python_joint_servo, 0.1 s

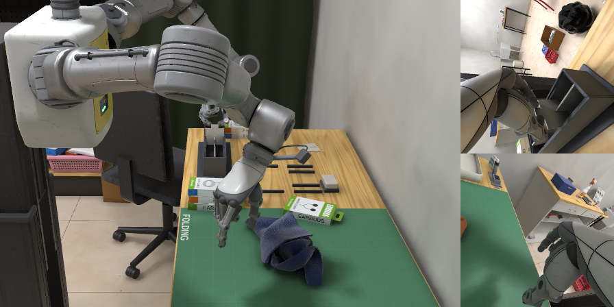R joints 96 68 -109 129 107 -92 -153, 446 -337 1014, -1 0 -100, -72 -70 1, 53, tips 11 4 134, 16 99 135, 7 47 80, -11 44 71. L joints 69 84 -116 82 -38 84 -27, 402 439 926, 2 -61 -79, 100 2 1, 7, tips 17 -35 122, 18 -69 123, 7 -48 73, -11 -45 65. Torso joints 793. Base. Camera 387 -1277 1636, 4 90 -43, 100 -3 2
right.servo_j([1.683, 1.195, -1.911, 2.254, 1.865, -1.609, -2.663])
right.gripper.move(0.053)
right.move_thumb(0.011, 0.004, 0.134)
right.move_index(0.016, 0.099, 0.135)
right.move_middle(0.007, 0.047, 0.080)
right.move_ring(-0.011, 0.044, 0.071)
left.servo_j([1.196, 1.460, -2.018, 1.432, -0.662, 1.467, -0.468])
left.gripper.move(0.007)
left.move_thumb(0.017, -0.035, 0.122)
left.move_index(0.018, -0.069, 0.123)
left.move_middle(0.007, -0.048, 0.073)
left.move_ring(-0.011, -0.045, 0.065)
torso.move(0.793)
base.move(0.000, 0.000, 0.000)

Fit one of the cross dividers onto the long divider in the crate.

right.move_index(0.016, 0.098, 0.135)
left.servo_j([1.187, 1.455, -2.018, 1.430, -0.662, 1.458, -0.471])
left.gripper.move(0.000)
left.move_thumb(0.018, -0.038, 0.121)
left.move_index(0.019, -0.065, 0.122)
